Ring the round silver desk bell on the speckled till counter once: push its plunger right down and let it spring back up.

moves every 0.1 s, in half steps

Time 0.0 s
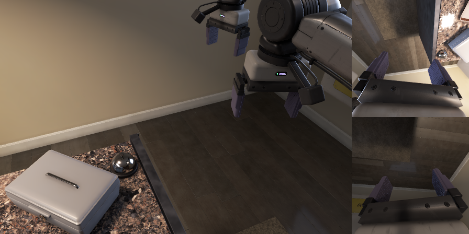C537 R537582441500600499435500576094e571503508 L543578359497600503400497496094e589547291

hold
R500504500 L500504500
R500512500e500512500 L500512500e500512500
R500524500e500526500 L500524500e500526500
R500536500e500538500 L500536500e500536500
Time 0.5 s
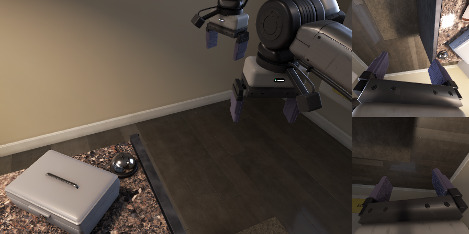C537 R537586441500600499435500576094e571506508 L543582359497600503400497496094e589550291

R500544500e499542498 L500544500e500542500
R500554500e496544498 L500554500e499548498
R500550500e497544500 L500550500e499548498
R500542500e500542500 L500542500e500542500
R500538500e501540502 L500538500e500540500
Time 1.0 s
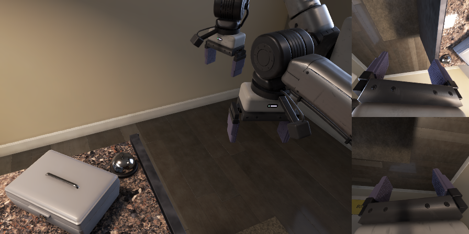C537 R536599441500600499435501576094e570517508 L543595359497600503400497496094e589562291

R500540500e500540500 L500540500e500540500
R500542500e500540500 L500542500e500542500
R500538500e501540502 L500538500e500540500
R500538500e501540502 L500538500e500538500
R500538500e500540500 L500538500e500538500
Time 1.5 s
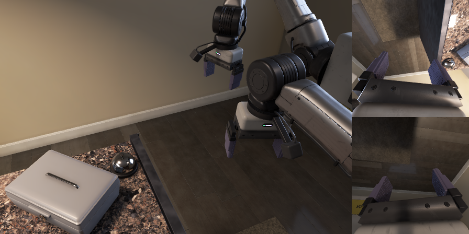C537 R536610441499600499435501576094e570528508 L543606359497600503400497496094e589573291

R500540500e500540500 L500540500e500540500
R500540500e500540500 L500540500e500540500
R500540500e500540500 L500540500e500540500
R500538500e503540500 L500538500e500538500
R500536500e503542500 L500536500e500540500
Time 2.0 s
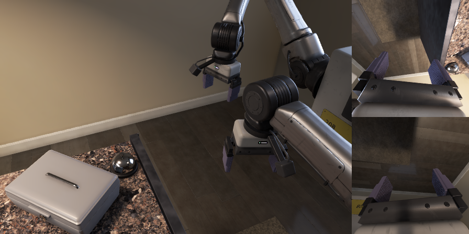C537 R536621441500600499435501576094e570539508 L543617359497600503400497496094e589584291

R500532500e504542502 L500532500e501538502
R500522500e504532502 L500522500e501526502
R500510500 L500510500
hold
hold
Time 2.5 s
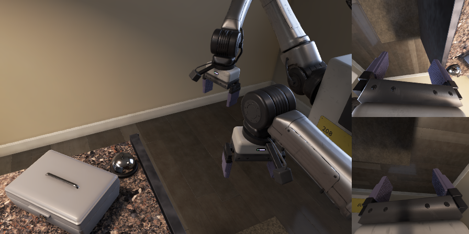C537 R536624441499600499435500576094e571545509 L543620359497600503400497496094e589590291

hold
hold
R492500496498500504460e496506505
R482500488492502510460e490514510
R469502480489504515460e484520511
R457504474485504520500e480518507
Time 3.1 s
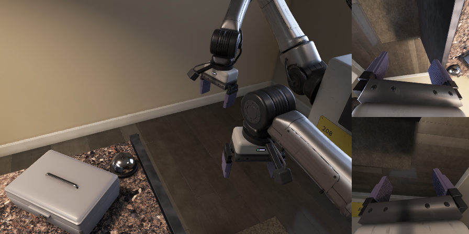C537 R533625439493600494436500577094e569548510 L543620359497600503400497496094e589590291

R442504462481504525500e468526503
R426502454479506529500e463518489
R413502446479506529460e459508473
R407502440481506528460e449516469
R404504440481506525460e443522464
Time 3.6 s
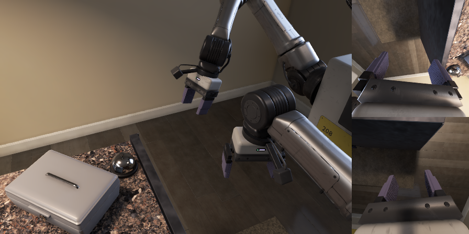C537 R513625426468592478440499580058e558552506 L543621359497600503400497496094e589590291

R404504440483504524460e442528465
R404502440483502521460e439536465
R404502440485504520460e438542463
R404502440488504518500e438544460
R407504443490502514500e446536450
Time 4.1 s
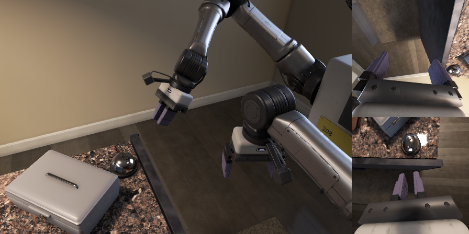C537 R487626410451581467443500582013e542562495 L543620359497600503400497496094e589590291

R419504450492502510500e459522448
R434502458494502509500
R455502470
R473502482
R487500492
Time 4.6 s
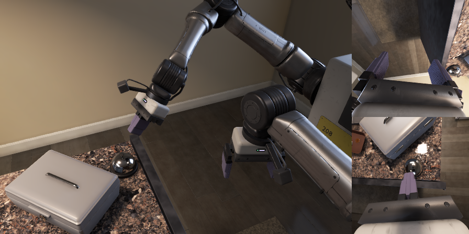C537 R472627400446577464444500583000e534566484 L543620359497600503400497496094e589590291

hold
hold
R500500500
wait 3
R487508495
R473516485
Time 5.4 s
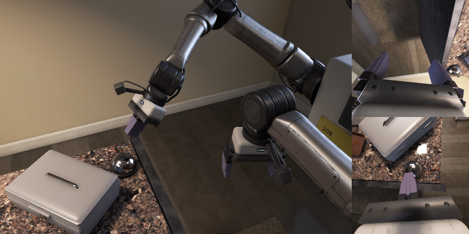C537 R469628399446576464444500583000e534566483 L543621359497600503400497496094e589590291

R459526480
R455534478
R466538482
R480538489
R492536496
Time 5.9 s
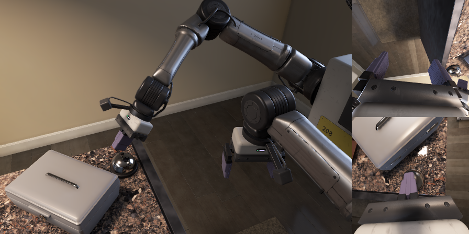C537 R461638394446577464444500583000e528572474 L543620359497600503400497496094e589590291

R497532500
R500528500
R501524502
R502518503
hold
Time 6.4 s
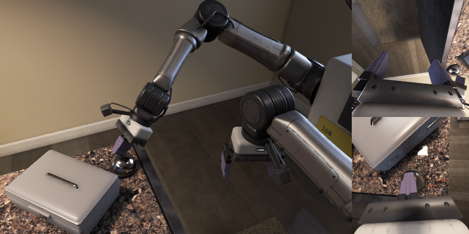C537 R461641394446576464444500583000e527574473 L543620359497600503400497496094e589590291

hold
hold
R502498503
R502476503502500499540
R505450504500500500540e510486515
R509432506500500500540
